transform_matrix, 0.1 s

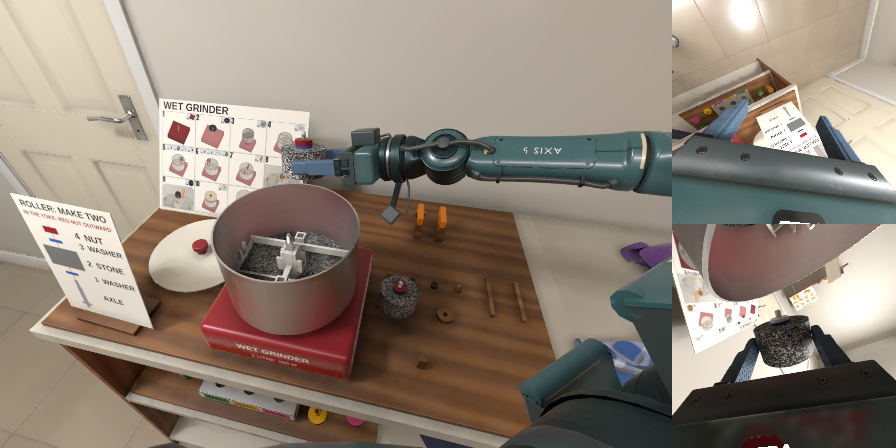R 533 -214 1161, 72 66 -22, -61 75 26, 73. L 409 342 1216, 43 11 -90, 85 30 44, 96. Base. Camera 105 -38 1431, 67 -34 -66, -46 -89 0
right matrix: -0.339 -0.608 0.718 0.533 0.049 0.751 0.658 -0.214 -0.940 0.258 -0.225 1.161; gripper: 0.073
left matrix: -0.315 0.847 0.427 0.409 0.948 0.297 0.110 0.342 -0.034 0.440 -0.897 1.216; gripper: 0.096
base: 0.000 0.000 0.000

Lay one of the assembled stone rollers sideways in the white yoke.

right matrix: -0.399 -0.651 0.646 0.542 -0.043 0.717 0.696 -0.196 -0.916 0.250 -0.314 1.164; gripper: 0.063
left matrix: -0.315 0.847 0.428 0.408 0.949 0.297 0.109 0.342 -0.034 0.440 -0.897 1.216
